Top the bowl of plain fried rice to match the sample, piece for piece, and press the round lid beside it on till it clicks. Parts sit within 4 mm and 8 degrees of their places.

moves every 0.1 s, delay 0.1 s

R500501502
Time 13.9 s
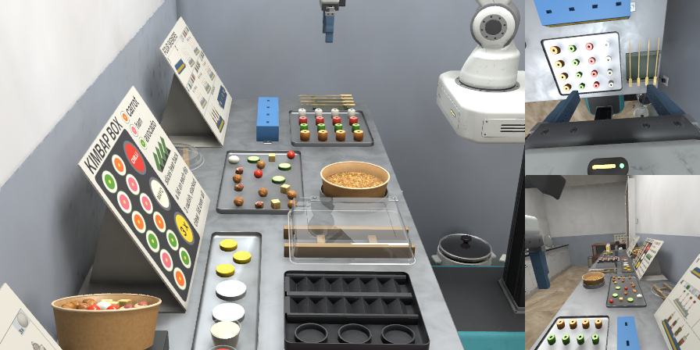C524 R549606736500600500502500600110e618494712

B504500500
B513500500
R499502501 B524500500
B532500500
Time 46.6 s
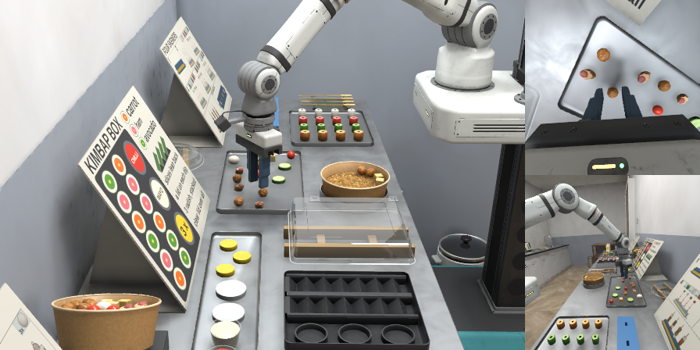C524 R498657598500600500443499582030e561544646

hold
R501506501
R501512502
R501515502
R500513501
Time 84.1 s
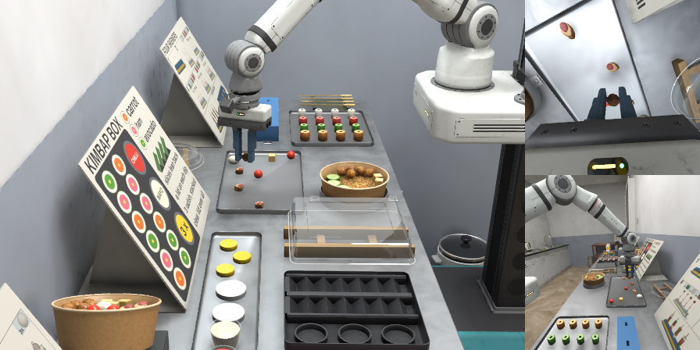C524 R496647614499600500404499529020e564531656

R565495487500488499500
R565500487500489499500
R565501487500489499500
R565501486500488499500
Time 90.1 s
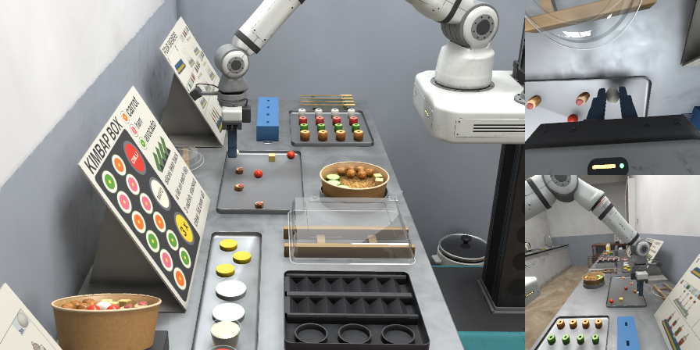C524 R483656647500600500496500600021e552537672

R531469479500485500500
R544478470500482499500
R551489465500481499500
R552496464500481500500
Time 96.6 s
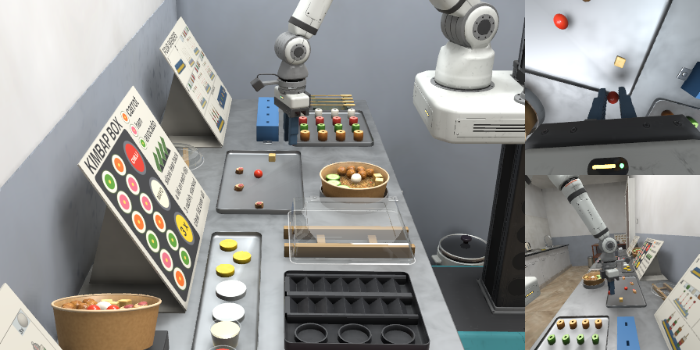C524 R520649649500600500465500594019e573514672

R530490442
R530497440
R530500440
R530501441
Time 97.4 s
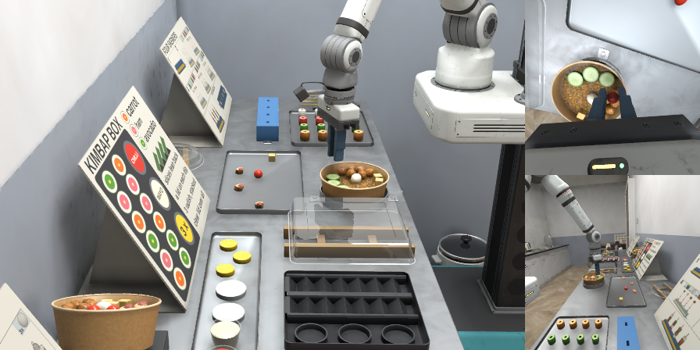C524 R543646603499600501465499594019e586516649

R503507494
R502504499
hold
hold
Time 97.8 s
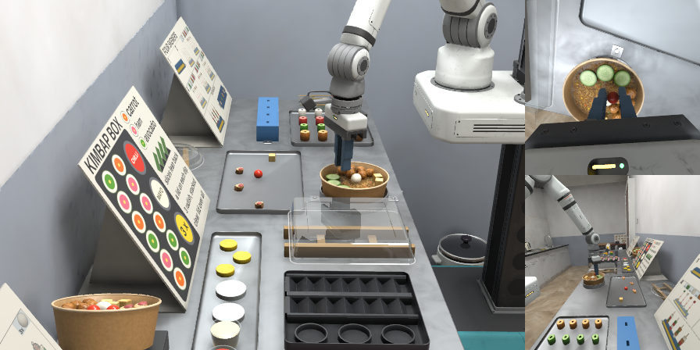C524 R544648600500600500465499594019e586517647

R500508501
R500514501499499500500
R500515501
R500512502
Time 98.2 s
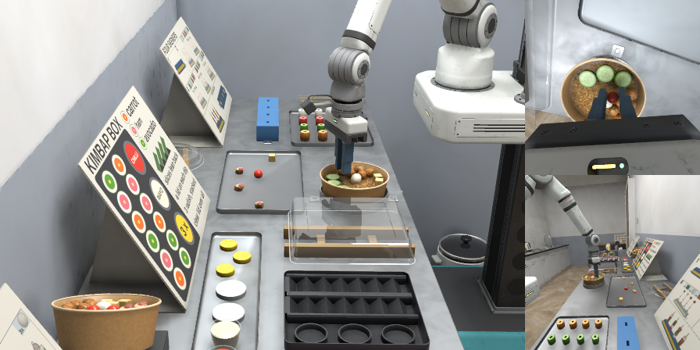C524 R544652600500600500464500593019e584519646

R500508502500500500500
R500505502
hold
R500502502500500500504
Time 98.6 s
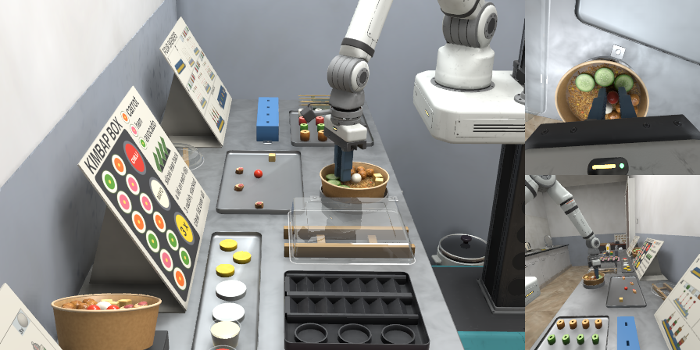C524 R544654600500600500464500593019e584521645

hold
hold
hold
R501499502
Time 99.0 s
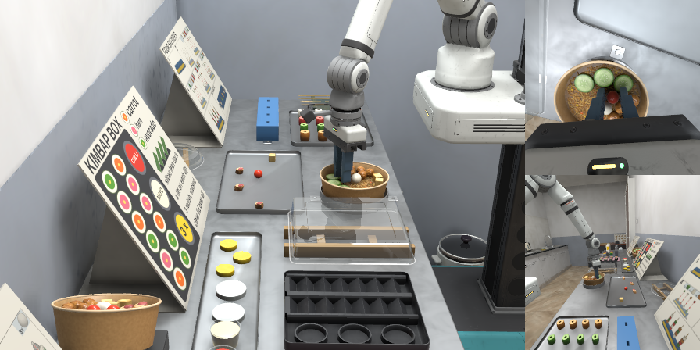C524 R544655600500600500464500593023e584521645

R501489502
R499479503
R492479512500502500500
R483488524500504500503
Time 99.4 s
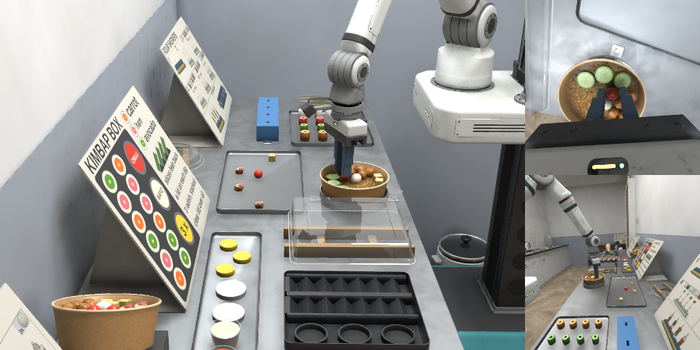C524 R544649601499600500465500594023e585517648

R473496537500507500500
R468500545500508500500
R466500548500508500500
R465501549500508500500
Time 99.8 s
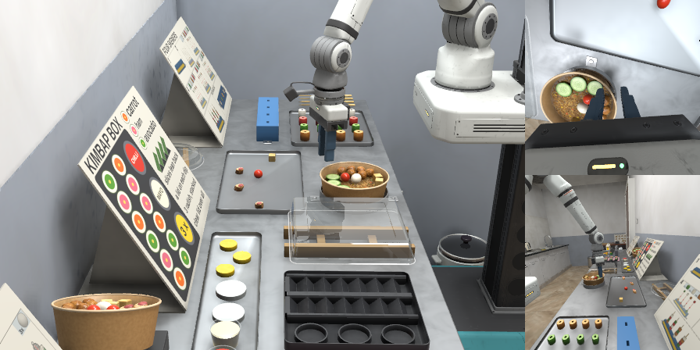C524 R532647617500600500474500597026e579515658

R465501549500509500500
R466502549500509500500
R466505548500509500500
R467509546500508500500
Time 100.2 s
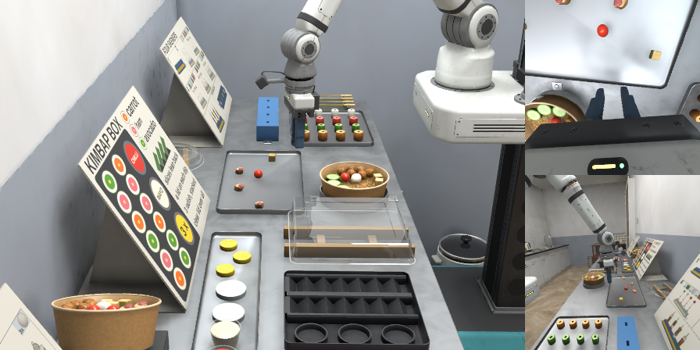C524 R518647637500600499487500599026e571517669

R472515540501508500500
R478519531501508500500
R487520518500507500500
R494517508500505501500
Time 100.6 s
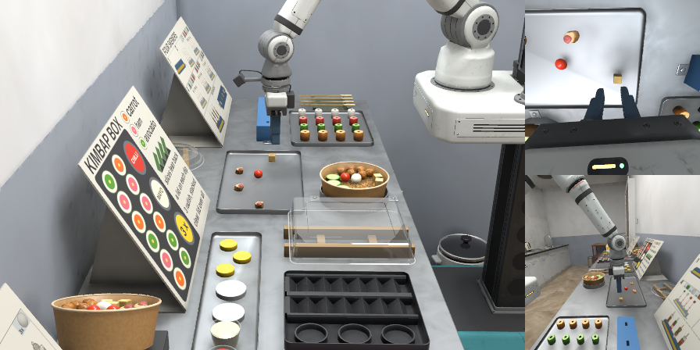C524 R507653652500600500499500600026e562523674

R499510503
hold
R500500501500500500500
hold
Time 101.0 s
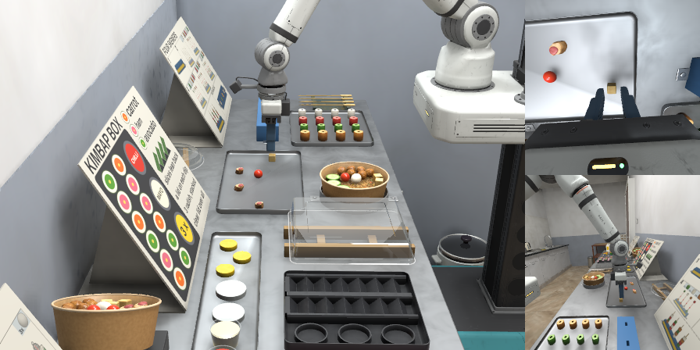C524 R506657653500600500502500600026e561524674

R501502501500501500500
R502507501500504500500
R502512500500507500500
R501514500
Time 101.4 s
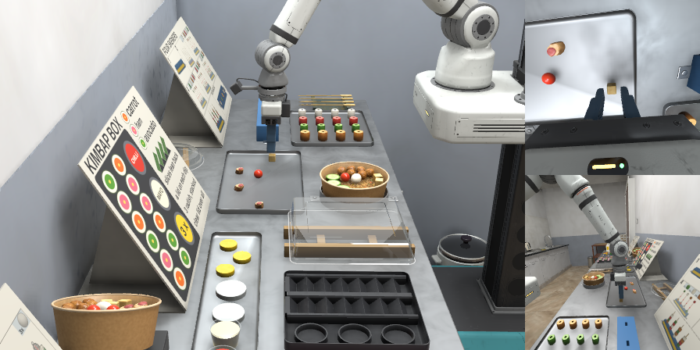C524 R507659652500600500507500600026e560526673

R501513501
R501509502
R500506501499500500488
hold
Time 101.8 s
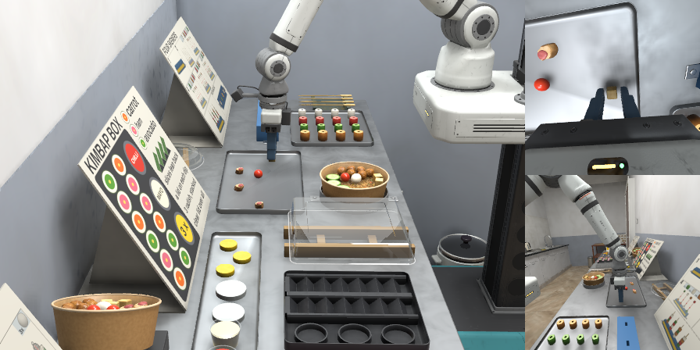C524 R507663652500600500509500600026e558528673

hold
hold
R500499501
R500490501
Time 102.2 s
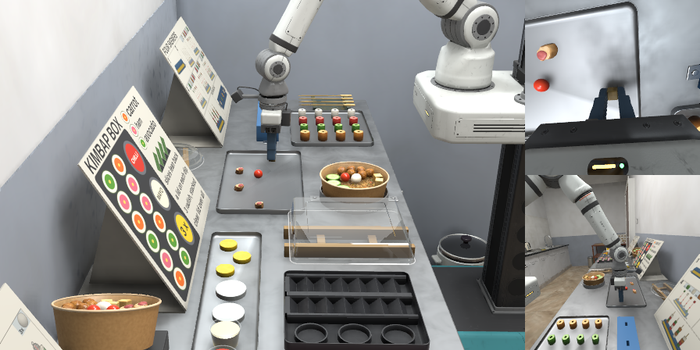C524 R507663652500600500509500600017e558528673

R501480501500500500497
R506470496
R512467489
R522470477500499500500
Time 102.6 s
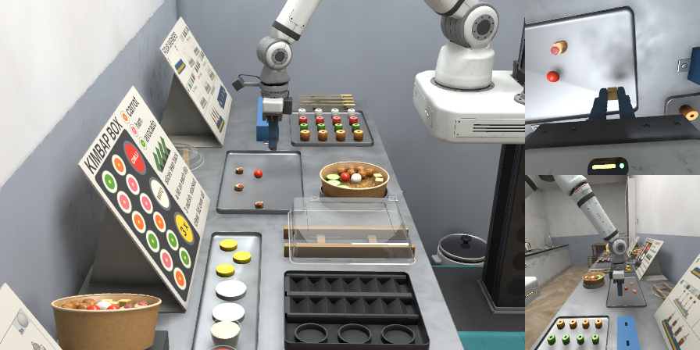C524 R509651650499600500509500600016e565520674

R532478466500498499500
R538488459500498500500
R540495458500498500500
R540499458
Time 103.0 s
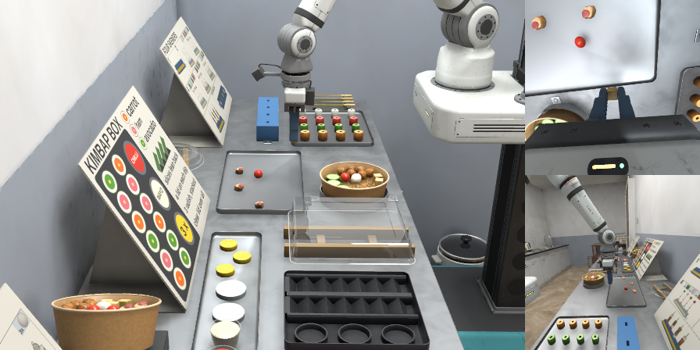C524 R524645634499600501506499600016e576514666

R540500457499498499500
R540501457499498499500
R540501457
R540501458499498500500
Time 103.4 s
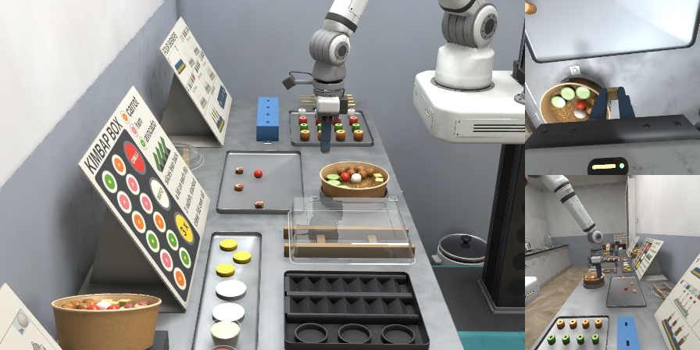C524 R540645615500600501504499600016e585512656

R539501459
R535502463499498499500
R529505469
R519508480500499499500
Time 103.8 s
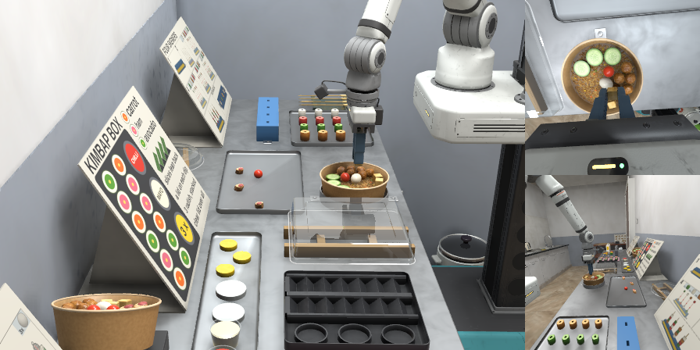C524 R555646599500600500502500600016e593513647

R510509489500499500500
R504507496
hold
hold
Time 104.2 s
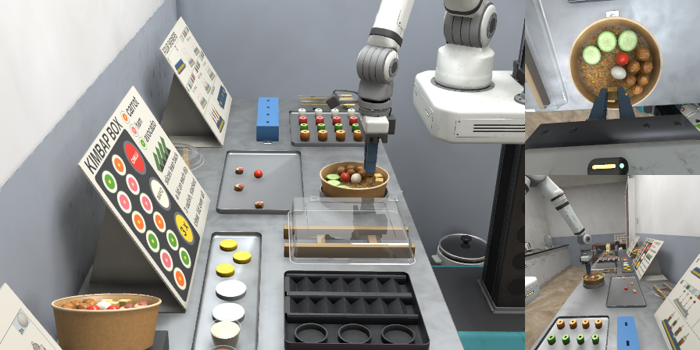C524 R558648596500600501501499600016e593515644

hold
hold
R499507502
R498514502
R498516501
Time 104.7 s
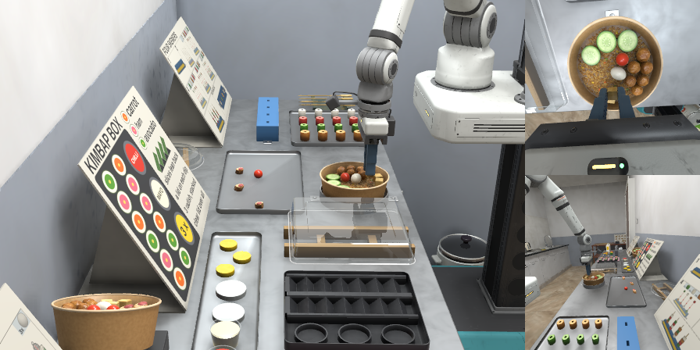C524 R557651596500600500501500600016e592516643

R499512501
R500507501
R500504502
R500503502
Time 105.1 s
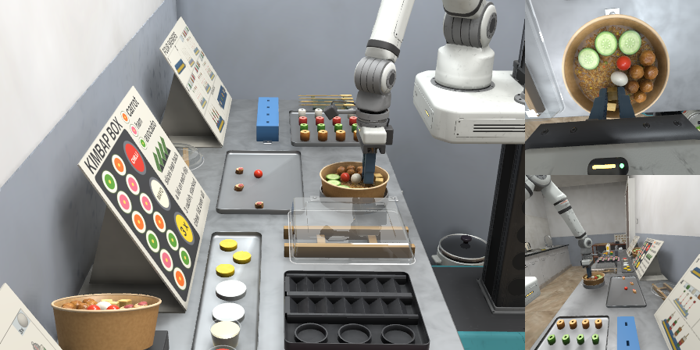C524 R557654596500600500501500600016e591518642

R500502502500500500505
hold
R501501501
hold
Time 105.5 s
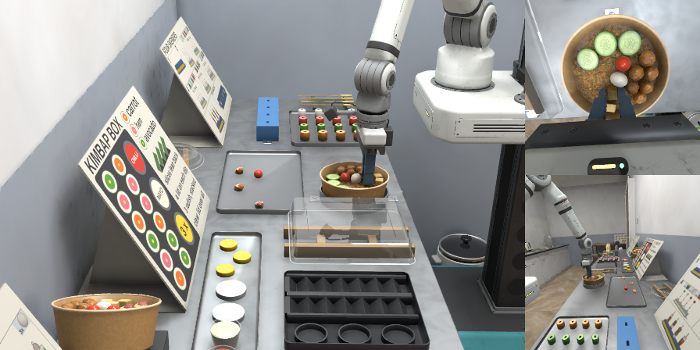C524 R557655596500600500501500600021e591519642

R500500501
R500493501
R500487499
R499490487
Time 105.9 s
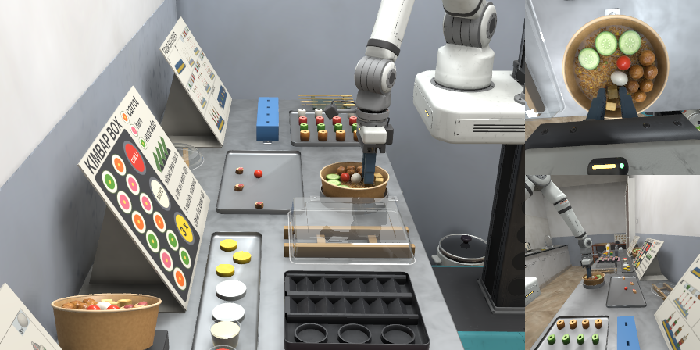C524 R557652595500600500501500600021e592517643

R497499476499500500491
R498509481
R499514493
R500512502
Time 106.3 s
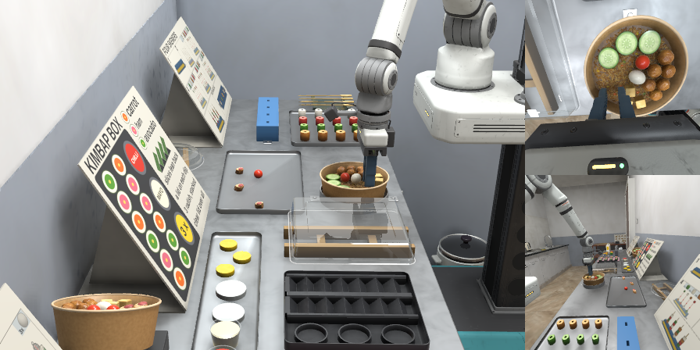C524 R556654588500600500501500600012e591521639

R500509504
R500505506
R500502507
R500500507
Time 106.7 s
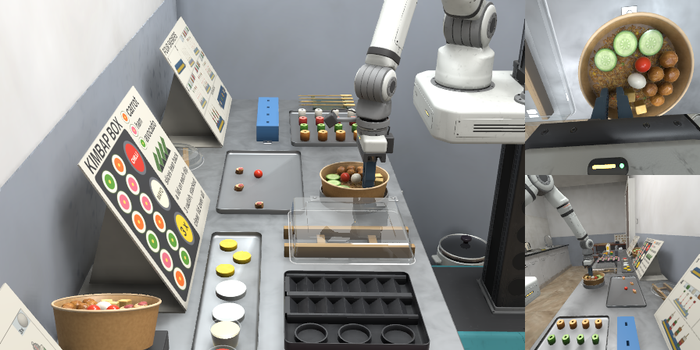C524 R556656590500600500501500600012e590522638

R500500506
hold
hold
R500499500
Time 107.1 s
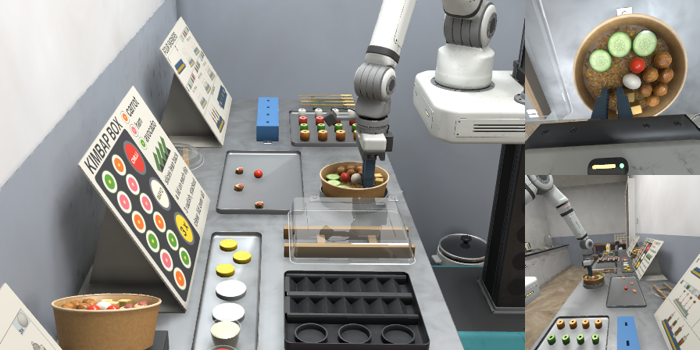C524 R556656591500600500501500600012e590521639

R500495499
R500484499
R498476500
R488479507
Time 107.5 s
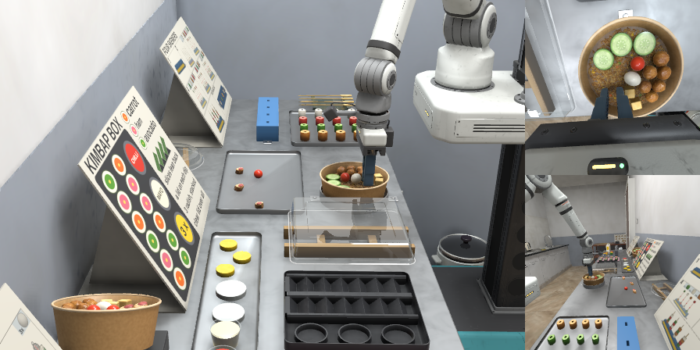C524 R556650590499600500501500600012e592518641

R475488516500499500518
R460496525
R450499531
R446501534
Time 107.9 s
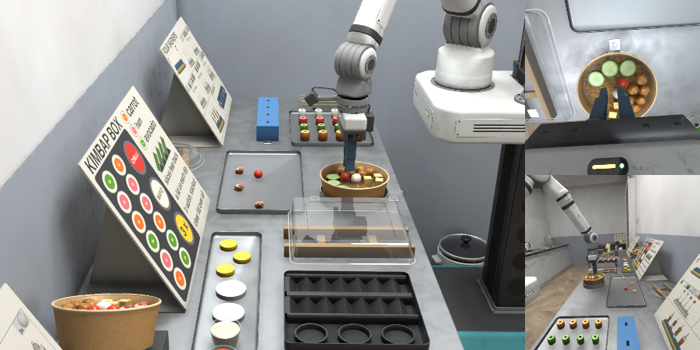C524 R541647599500600500500500600025e585517648

R446501534501499500500
R447501533
R447502533500499500500
R447505533500499500500
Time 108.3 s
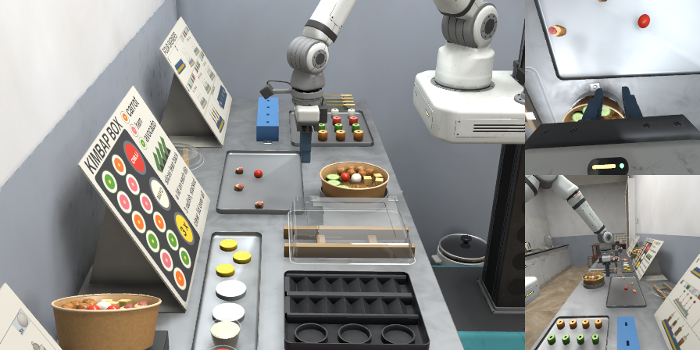C524 R518647613500600500499500600030e573522655

R448508532
R456515527500499501500
R467520522
R480520513
